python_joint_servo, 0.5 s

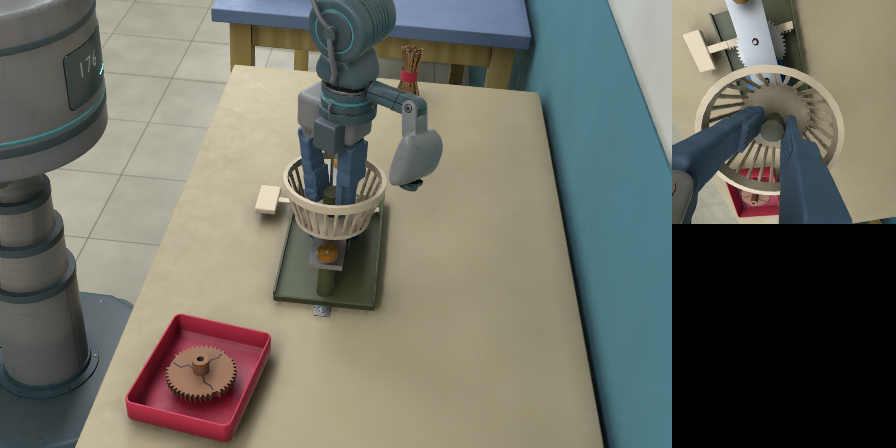R joints 25 54 89 0 36 94, 586 -264 117, 1 0 -100, 87 -50 1, 26. Torso joints 256. Camera 656 -1173 771, -7 80 -60, 99 12 5
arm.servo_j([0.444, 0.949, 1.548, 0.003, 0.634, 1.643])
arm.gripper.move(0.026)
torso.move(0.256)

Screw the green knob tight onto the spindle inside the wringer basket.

arm.servo_j([0.450, 0.950, 1.548, 0.005, 0.638, 1.953])
arm.gripper.move(0.000)
